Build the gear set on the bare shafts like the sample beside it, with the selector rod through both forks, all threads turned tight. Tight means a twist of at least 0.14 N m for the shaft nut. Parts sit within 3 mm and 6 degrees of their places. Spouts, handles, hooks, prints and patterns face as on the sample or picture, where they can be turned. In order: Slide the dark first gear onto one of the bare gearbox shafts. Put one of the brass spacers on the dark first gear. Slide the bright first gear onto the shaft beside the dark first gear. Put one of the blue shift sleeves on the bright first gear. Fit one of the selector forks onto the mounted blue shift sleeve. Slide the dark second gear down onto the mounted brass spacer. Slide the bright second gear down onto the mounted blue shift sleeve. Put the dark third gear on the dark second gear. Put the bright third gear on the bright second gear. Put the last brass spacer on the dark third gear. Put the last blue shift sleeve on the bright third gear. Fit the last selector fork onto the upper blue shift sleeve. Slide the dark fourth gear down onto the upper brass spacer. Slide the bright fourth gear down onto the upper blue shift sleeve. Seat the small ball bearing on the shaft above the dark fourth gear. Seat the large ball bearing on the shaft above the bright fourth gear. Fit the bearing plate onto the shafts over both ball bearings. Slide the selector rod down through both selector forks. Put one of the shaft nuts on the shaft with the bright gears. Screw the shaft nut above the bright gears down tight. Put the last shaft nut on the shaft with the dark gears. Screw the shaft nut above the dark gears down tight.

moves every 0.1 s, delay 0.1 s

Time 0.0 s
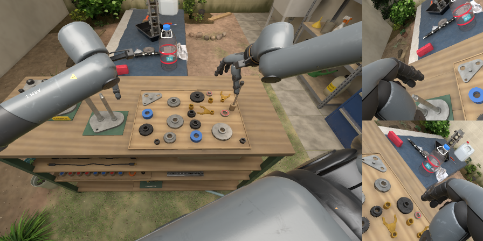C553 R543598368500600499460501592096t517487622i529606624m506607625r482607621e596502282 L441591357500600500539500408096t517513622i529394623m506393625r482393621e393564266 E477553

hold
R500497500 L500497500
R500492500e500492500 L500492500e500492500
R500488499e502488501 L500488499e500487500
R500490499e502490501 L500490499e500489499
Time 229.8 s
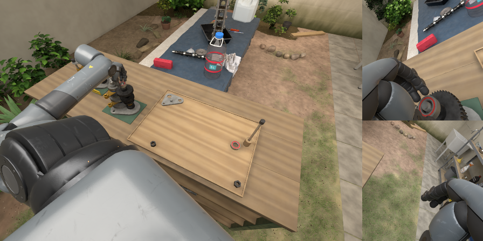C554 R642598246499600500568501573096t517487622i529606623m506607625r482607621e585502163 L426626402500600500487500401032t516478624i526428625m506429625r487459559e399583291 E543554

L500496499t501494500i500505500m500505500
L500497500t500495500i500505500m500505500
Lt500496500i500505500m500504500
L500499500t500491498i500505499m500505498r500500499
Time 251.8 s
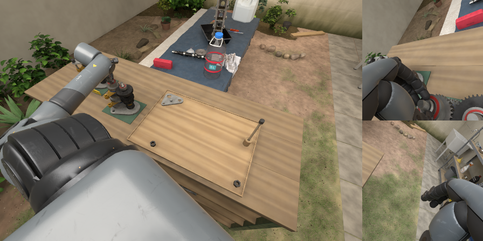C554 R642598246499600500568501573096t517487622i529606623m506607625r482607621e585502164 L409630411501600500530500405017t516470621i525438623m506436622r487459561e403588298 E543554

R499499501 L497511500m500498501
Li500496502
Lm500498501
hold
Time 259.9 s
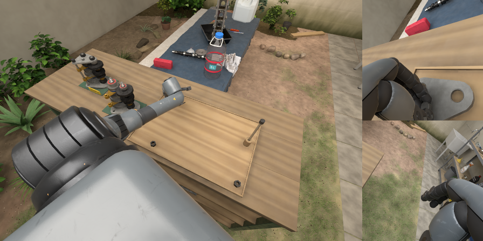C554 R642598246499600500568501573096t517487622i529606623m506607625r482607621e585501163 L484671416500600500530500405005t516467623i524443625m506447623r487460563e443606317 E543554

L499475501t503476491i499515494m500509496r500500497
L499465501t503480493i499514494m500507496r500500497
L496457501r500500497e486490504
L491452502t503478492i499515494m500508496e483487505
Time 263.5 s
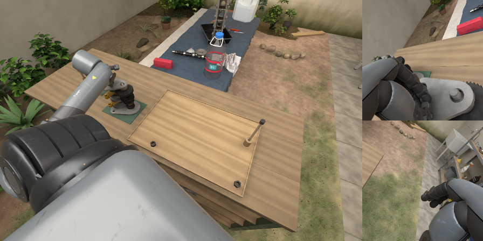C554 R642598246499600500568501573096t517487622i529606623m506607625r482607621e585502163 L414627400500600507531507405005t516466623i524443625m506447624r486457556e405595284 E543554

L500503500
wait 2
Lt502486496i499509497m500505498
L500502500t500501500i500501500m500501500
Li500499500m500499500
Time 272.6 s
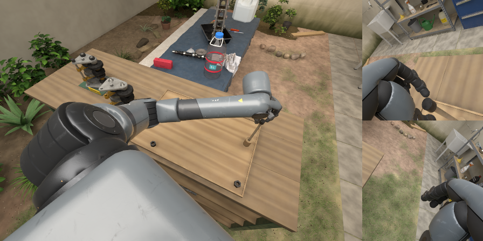C554 R642598246499600500568501573096t517487622i529606623m506607625r482607621e585502163 L581627344501600500406501466013t517474623i525433625m506456575r487460567e470599328 E543554

Lt500497500i499505500
Lt500497500i499505500
Lt500496500i499505500
Lt500496500i499505500
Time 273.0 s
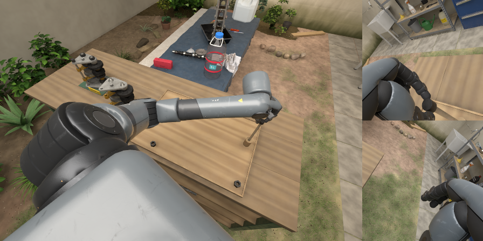C554 R642598246499600500568501573096t517487622i529606623m506607625r482607621e585502163 L581627344501600500406501466008t517471624i525438625m506456575r487460567e470598328 E543554

Lt501495499i500506498m500500499
Lt502485495i499515493m500500497r500500497
Lt503475490i498524488
Lt504473489i498525487m500500497r500500497
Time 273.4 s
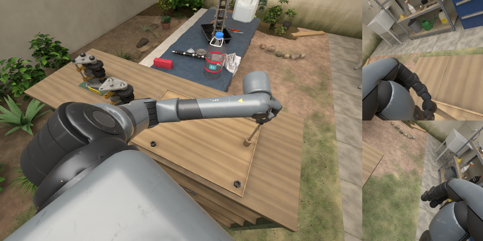C554 R642598246499600500568501573096t517487622i529606623m506607625r482607621e585502163 L581627344501600500406501466005t516470624i525441625m506456574r487460566e470599328 E543554

L500493500t506473489i498526487m500500497r500500497
L500482500t507481494i498520492m500500497r500500497
L500473500t507489497i499512496m500500497r500500497e503489509
L499468500t508488497i499513495m500500497r500500497
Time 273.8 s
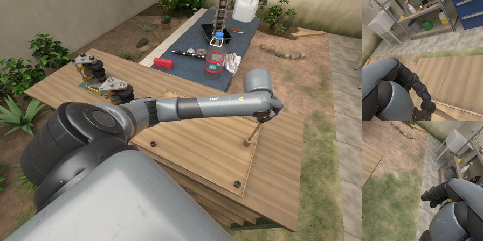C554 R642598246499600500568501573096t517487622i529606623m506607625r482607621e585501163 L581622344501600500406501466002t513468623i525442624m506456570r487460562e471596330 E543554

L498465502t507485495i499516493m500500497
L497461506t506481494i499519492m500500497r500499497
L492458513t505478492i498521490m500500497
L485458521t505475491i498523489m500500497
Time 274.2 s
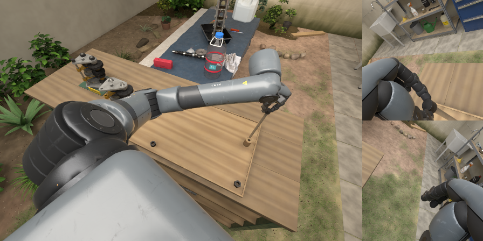C554 R642598246499600500568501573096t517487622i529606623m506607625r482607621e585502163 L581608345501600500406501466003t516469623i525441625m506456566r487459559e472592333 E543554

L478461527t506473489i498526487m500499498r500499499
L473467531
L469471533r500499499
L466475534t508474490
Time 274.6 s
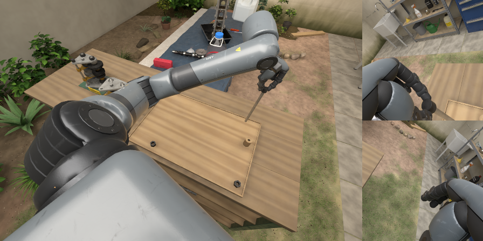C554 R642598246499600500568501573096t517487622i529606623m506607625r482607621e585502163 L572592356501600500406501466002t514467623i525442624m506455563r487458557e468585338 E543554

L464478533
L462480532
L460483531
L459484530
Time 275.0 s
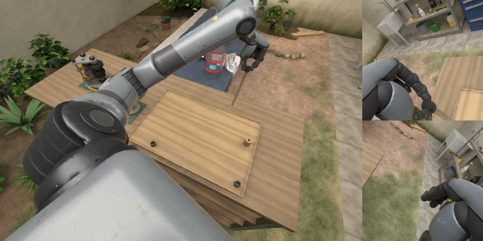C554 R642598246499600500568501573096t517487622i529606623m506607625r482607621e585502163 L556582371501600500406501466002t514467623i525442624m506455563r486457556e458580341 E543554

L457486529500498500500
L456487527500494500500t509474490
L455489525500491501500
L454489524500489501500
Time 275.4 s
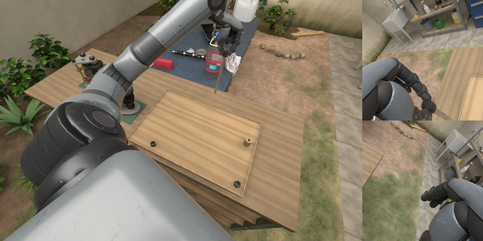C554 R642598245499600500568501573096t517487622i529606623m506607625r482607621e585502163 L537575384502600500407502462002t514467623i525442624m506455563r486457556e447577340 E543554

L453490523500486500500
L453492521500485500500
L451493520500485501500
L450493519500484501500t510474490
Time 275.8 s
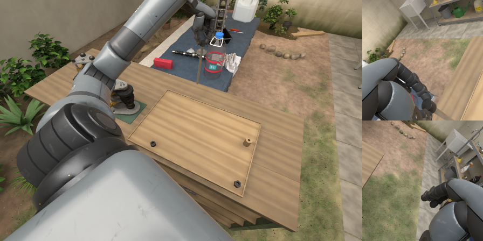C554 R642598246499600500568501573096t517487622i529606623m506607625r482607621e585502163 L516571394502600500417502445003t514468623i525442624m506455563r486457556e436575337 E543554

L451494517500484501500
L449495515500484501500
L449496514500484500500
L448496512500484500500
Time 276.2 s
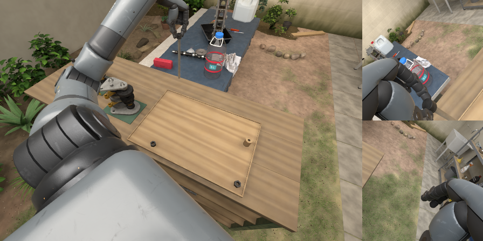C554 R642598245499600500568501573096t517487622i529606623m506607625r482607621e585502163 L494569402501600501432501426003t516468623i525441624m506455563r486457556e427575332 E543554

L448497510500484501500
L448499509500485501500
L448500507500485501500
L448500505500484501500
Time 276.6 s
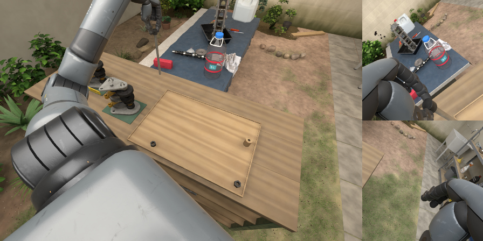C554 R642598246499600500568501573096t517487622i529606623m506607625r482607621e585502163 L468568407501600501455502411003t516468623i525441625m506455563r486457556e419577325 E543554

L447501503499484501500
L447502501499485501500
L448502499500485501500
L447503498500484501500
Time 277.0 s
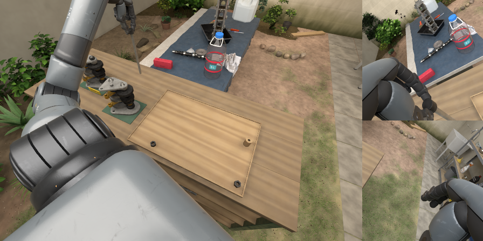C554 R642598246499600500568501573096t517487622i529606623m506607625r482607621e585502163 L447568409501600501474501403003t516468623i525441625m506455563r486457556e415578321 E543554

L448505496500484500500
L448506493500484500500
L450508490500485501500
L453511489500487501500
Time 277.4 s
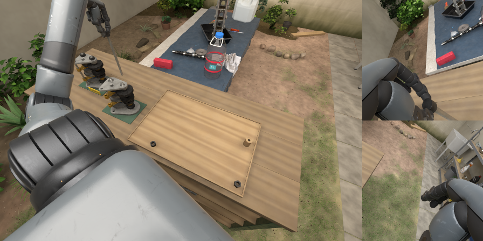C554 R642598246499600500568501573096t517487622i529606623m506607625r482607621e585502163 L421571406501600501501501400003t516468623i525441625m506455563r486457556e411582313 E543554

L461513489500490501500
L473514491500495501500
L486510495
L496504498
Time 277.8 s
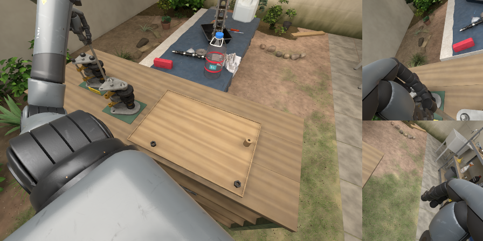C554 R642598246499600500568501573096t517487622i529606623m506607625r482607621e585502163 L406576403500600501513501401003t516468623i525441625m506455563r486457556e409586309 E543554

hold
hold
hold
hold
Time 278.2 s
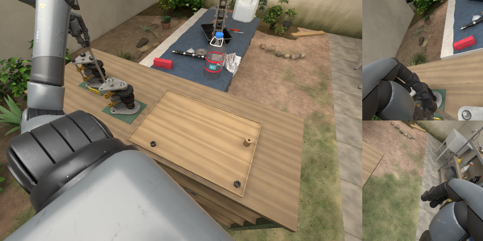C554 R642598246499600499568501573096t517487622i529606623m506607625r482607621e585502163 L405577402500600501513501401003t516468623i525441625m506455563r486457556e409586308 E543554

L496500493
L492500487501500500500
L491500484
L492500484501500501500
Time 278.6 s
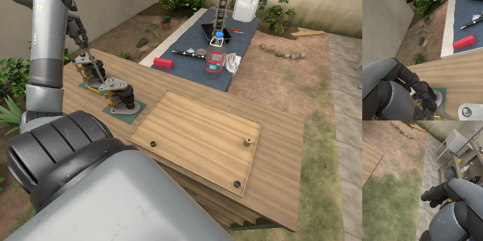C554 R642598245499600499568501573096t517487622i529606623m506607625r482607621e585502163 L403578399500600502513502401003t516468623i525441625m506455563r486457556e409588306 E543554

L494503489501500501500
L497506495
L499508499
L500508500
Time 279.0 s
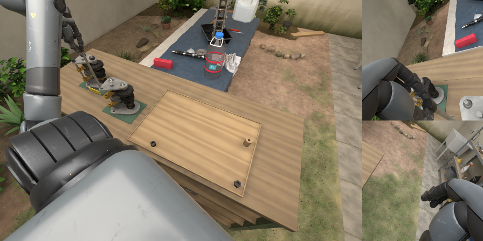C554 R642598246499600500568501573096t517487622i529606623m506607625r482607621e585502163 L401579395499600503513503401003t516468623i525441625m506455563r486457556e409591302 E543554

L501507500
L500506499
L500504499
hold
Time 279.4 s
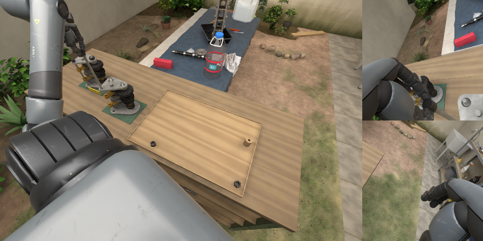C554 R642598245499600499568501573096t517487622i529606623m506607625r482607621e585502163 L401583395499600503513503401003t516468623i525441625m506455563r486457556e409592300 E543554

hold
hold
L496508501499500497500
L493517502499500495500
L493519502499500496500
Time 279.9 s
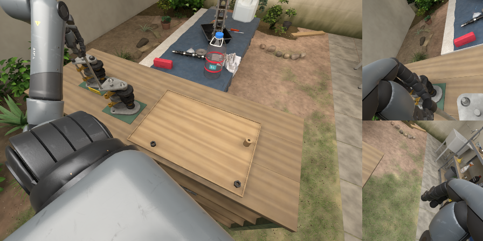C554 R642598246499600500568501573096t517487622i529606623m506607625r482607621e585502163 L400585395501600502513502401003t516468623i525441625m506455563r486457556e409593300 E543554

L496518501499500497500
L500514500500500499500
L503511499501500501500
L506513498502500504500
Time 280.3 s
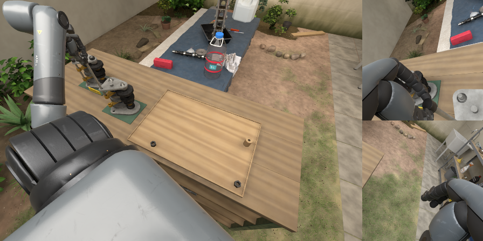C554 R642598245499600499568501573096t517487622i529606623m506607625r482607621e585502163 L399593396505600501513501401003t516468623i525441625m506455563r486457556e411596298 E543554

L507518497502500505500
L505524498502500504500
L503527499501500503500
L502524499501500502500
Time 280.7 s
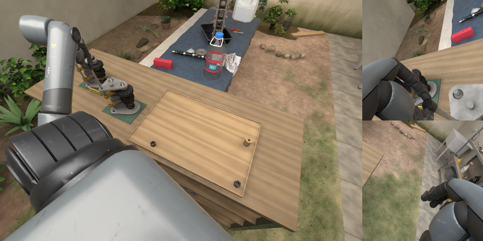C554 R642598246499600500568501573096t517487622i529606623m506607625r482607621e585502163 L400601395499600504513504401003t516468623i525441625m506455563r486457556e413600293 E543554

L501519499
L500514500e500502493
L499512500
L500515500
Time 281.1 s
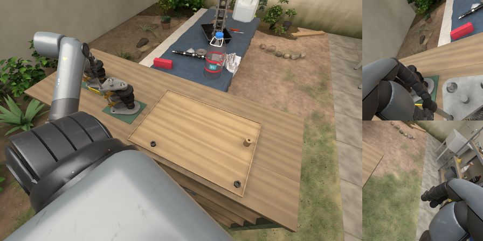C554 R642598246499600500568501573096t517487622i529606623m506607625r482607621e585502163 L401611395497600505513505401003t516468623i525441625m506455563r486457556e414604288 E543554

L500520500499500499500
L500521500
L500520500499500499500
L500512500
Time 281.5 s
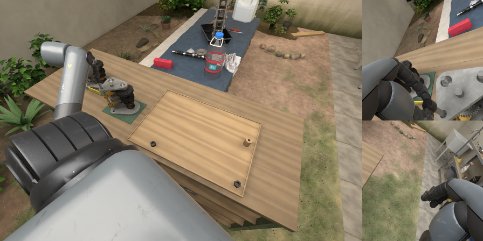C554 R642598245499600500568501573096t517487622i529606623m506607625r482607621e585502163 L401619395498600504513504401003t516468623i525441625m506455563r486457556e416605287 E543554

hold
hold
hold
hold
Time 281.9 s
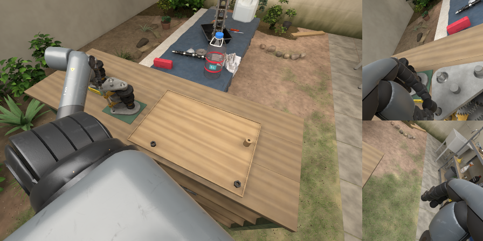C554 R642598246499600500568501573096t517487622i529606623m506607625r482607621e585502163 L401622395499600503513503401003t516468623i525441625m506455563r486457556e416606286 E543554

hold
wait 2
L500500500
L500502500500500499500
L500504500
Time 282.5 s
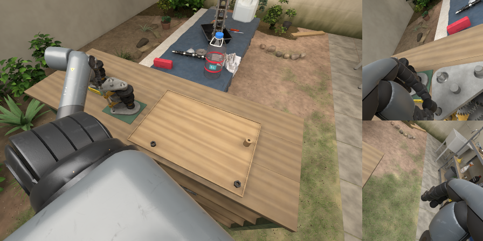C554 R642598246499600500568501573096t517487622i529606623m506607625r482607621e585502163 L401622395499600503513503401003t516468623i525441625m506455563r486457556e416606287 E543554

L499505500
L500504500
L500504499
L500504499
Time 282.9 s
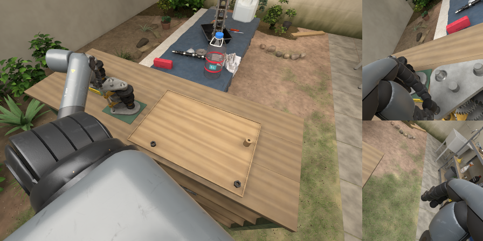C554 R642598246499600499568501573096t517487622i529606623m506607625r482607621e585502163 L401624395500600503513503401003t516468623i525441625m506455563r486457556e417607286 E543554

L500505500
L500505500
L500505500
hold
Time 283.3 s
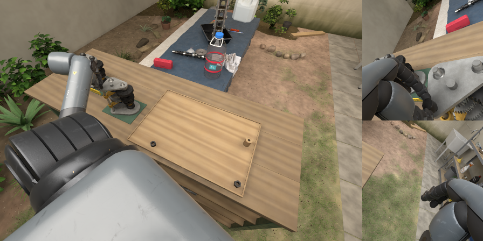C554 R642598246499600500568501573096t517487622i529606623m506607625r482607621e585502163 L400626395500600503513503401003t516468623i525441625m506455563r486457556e417607286 E543554

L501501499
hold
hold
hold
